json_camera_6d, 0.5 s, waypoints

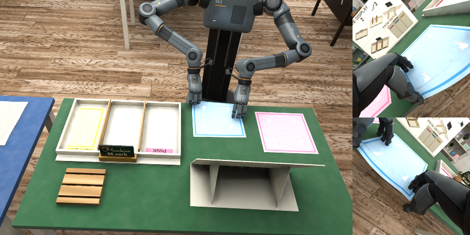R 101 -103 1456, -5 61 79, 7 79 -60, 44, tips 17 16 124, 26 77 124, 6 77 124, -15 77 121. L 301 -39 1415, -3 69 72, 17 -71 68, 81, tips 17 7 123, 28 -91 125, 6 -90 124, -16 -89 121. Base. Camera 1825, 4 -67 -74
{"right": {"position": [0.101, -0.103, 1.456], "rotation": [0.996, -0.021, 0.083, 0.067, 0.794, -0.604], "gripper": 0.044, "thumb": [0.017, 0.016, 0.124], "index": [0.026, 0.077, 0.124], "middle": [0.006, 0.077, 0.124], "ring": [-0.015, 0.077, 0.121]}, "left": {"position": [0.301, -0.039, 1.415], "rotation": [-0.986, -0.143, 0.090, 0.166, -0.711, 0.683], "gripper": 0.081, "thumb": [0.017, 0.007, 0.123], "index": [0.028, -0.091, 0.125], "middle": [0.006, -0.090, 0.124], "ring": [-0.016, -0.089, 0.121]}, "base": [0.000, 0.000, 0.000]}

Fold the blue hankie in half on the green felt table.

{"right": {"position": [0.101, -0.101, 1.457], "rotation": [0.996, -0.020, 0.084, 0.067, 0.797, -0.600], "gripper": 0.045, "thumb": [0.017, 0.016, 0.124], "index": [0.026, 0.079, 0.125], "middle": [0.006, 0.077, 0.124], "ring": [-0.015, 0.077, 0.121]}, "left": {"position": [0.302, -0.035, 1.418], "rotation": [-0.985, -0.145, 0.089, 0.166, -0.714, 0.680], "gripper": 0.048, "thumb": [0.017, -0.013, 0.124], "index": [0.027, -0.083, 0.126], "middle": [0.006, -0.083, 0.124], "ring": [-0.016, -0.082, 0.121]}, "base": [0.000, 0.000, 0.000]}
